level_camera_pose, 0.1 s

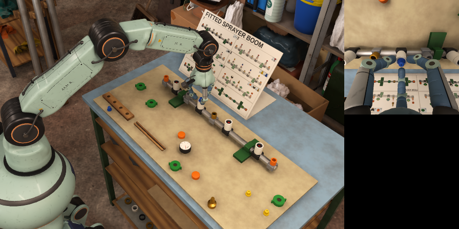R 115 1004 1088, 0 100 0, -17 0 98, 28, tips 0 -23 146, 19 10 146, -19 11 146. Base. Camera 1104, 0 71 70, 100 0 0
R529751522500600500483500598028t500500500i500500500m500500500 B500500500

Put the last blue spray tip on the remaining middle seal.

R529751522500600500482500598032t500499500i502502500m498501500
